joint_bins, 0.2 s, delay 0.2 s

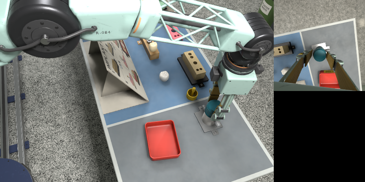R joints 8 69 41 0 70 -169, 1100 -156 103, 0 0 -100, -34 -94 0, 67. Torso joints 207. Camera 689 -492 858, 18 53 -83, 95 -31 1

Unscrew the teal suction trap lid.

128 128 128 128 128 192 97 128
